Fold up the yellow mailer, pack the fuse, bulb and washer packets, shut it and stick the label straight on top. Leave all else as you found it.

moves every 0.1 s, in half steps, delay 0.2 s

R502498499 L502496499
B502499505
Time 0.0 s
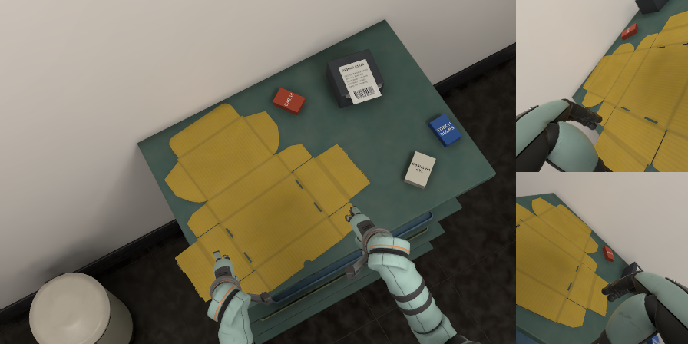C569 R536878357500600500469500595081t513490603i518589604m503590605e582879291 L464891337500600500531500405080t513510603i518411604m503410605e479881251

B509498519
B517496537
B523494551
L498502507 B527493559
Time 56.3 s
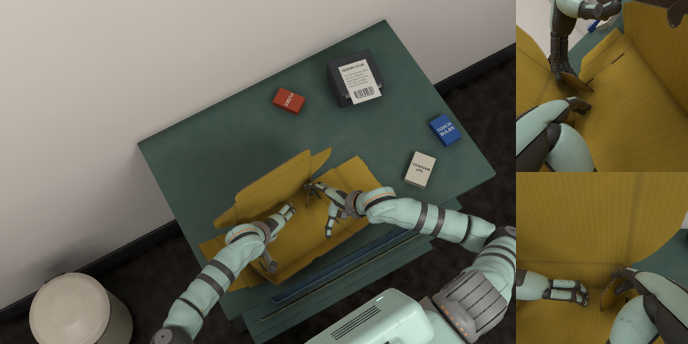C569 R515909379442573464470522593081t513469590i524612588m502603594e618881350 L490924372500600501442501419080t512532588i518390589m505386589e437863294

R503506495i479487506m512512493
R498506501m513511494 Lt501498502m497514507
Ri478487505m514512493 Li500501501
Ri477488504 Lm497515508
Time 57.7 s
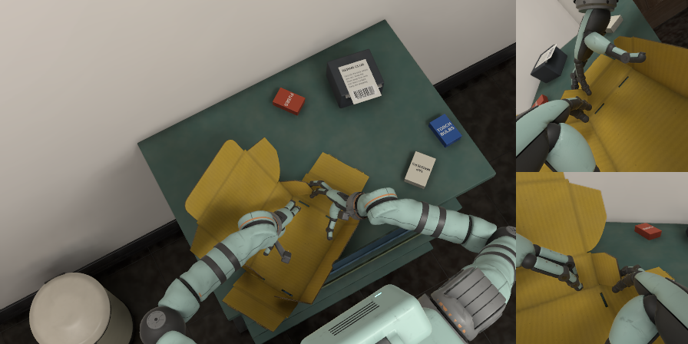C569 R516910379442572463471524593081t513469589i508600595m519620584e619881349 L493905364490598483451480415080t513531590i518390590m503393593e433847300

Ri508507496m489493504 L492498478
hold
Ri503503498m498496502
Ri502501500
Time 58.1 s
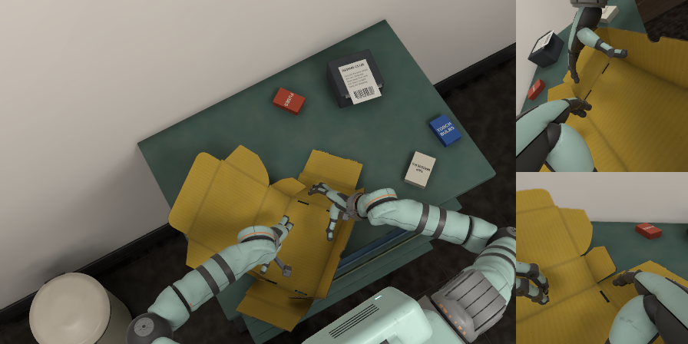C569 R515909378442572463471524592081t513469589i516609590m504612590e619881349 L490905357489597479456476413080t513531589i518390590m503389591e430845298

hold
R500496494i501500500
L499498496
L499498496500498500500
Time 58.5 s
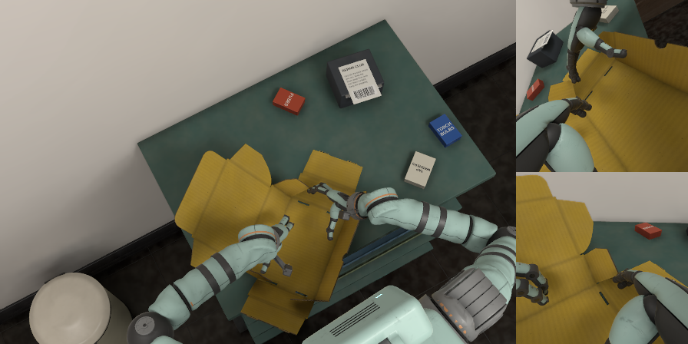C569 R516909378442572463471524592081t513469589i517610590m504611591e619881349 L490905357489597478456476414080t513531589i518390590m503389591e430845298

hold
hold
R512464492 L520498511503486500500
R523430493 L540500521506472498500
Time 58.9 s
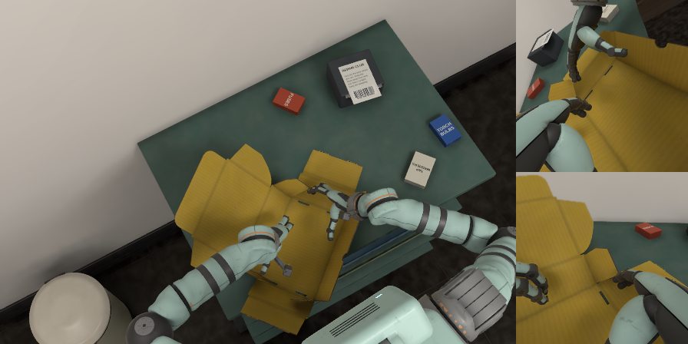C569 R516908378442572462471524592081t513469589i518610590m504611591e619881349 L491905357490597478458476412080t513531589i518390590m503389591e430845298

R516418512497496497500e510454542 L540502518510468496500
R500422537490490495500 L530506513511468498500
R481446567485482492500 L521510509513468499500
R468474591482478489500e437456576 L515512505513468499500
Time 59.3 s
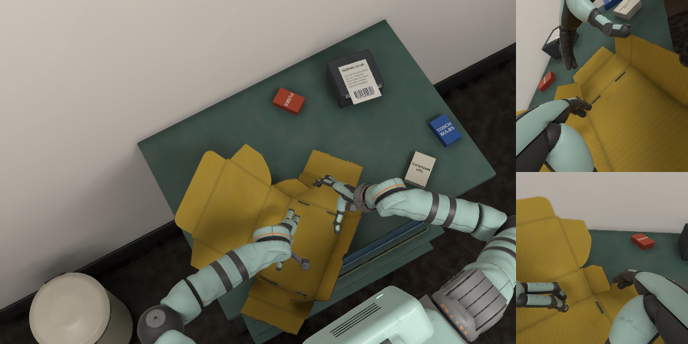C569 R519894381444572458468528591081t513469589i518610590m504611591e621871358 L498906361496598482478482404080t513531589i518390590m503389591e436847302

R463494601488476489500e421478561 L514514504514468498500
R464504592495478494500 L514516501514468498500
R478504551497488497500 L516520500513470499500
R495500512 L514528501511470501500
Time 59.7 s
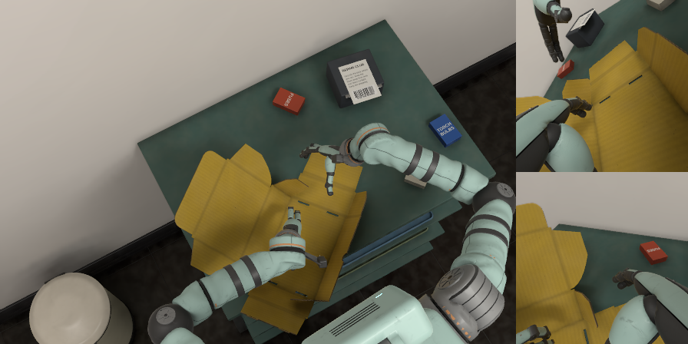C569 R512892402458570443455539581081t513469589i518610590m504611591e605864372 L502910363500600491502491400080t513531589i518390590m503389591e440853303

L513548499510468502500
L511564501507470502500
L504552502504484502500
L499532498503496500500
